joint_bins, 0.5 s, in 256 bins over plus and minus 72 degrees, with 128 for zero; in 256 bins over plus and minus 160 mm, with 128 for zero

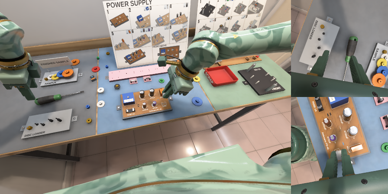R joints 111 55 -112 130 -108 66 -29, 399 -150 80, 4 34 -94, 99 -12 0, 11. L joints -44 137 44 108 -113 100 121, 477 331 136, -5 36 -93, 99 14 1, 46. Torso joints 265. Base. Head -12 58. Camera 164 -15 463, 52 -11 -85, -21 -98 0

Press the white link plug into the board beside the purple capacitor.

122 127 125 127 125 123 120 0 128 128 128 128 128 128 128 107 128 128 128 128 128 128
